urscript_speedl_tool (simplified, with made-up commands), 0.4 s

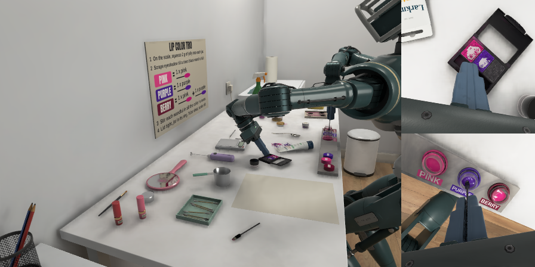R 564 358 1193, 5 100 1, -27 0 96, 2. L 234 434 1007, 53 82 -20, -36 0 -93, 0. Base. Camera 458, -2 32 95, 100 5 0

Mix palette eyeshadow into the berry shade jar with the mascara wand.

right: speedl(in_tool([-0.005, 0.015, 0.001, 0.00, 0.00, 0.00]), a=5)
right: rq_move(255)
left: speedl(in_tool([0.000, 0.000, 0.000, 0.00, 0.00, 0.00]), a=5)
left: rq_move(255)
set_base([0.000, 0.000, 0.000])
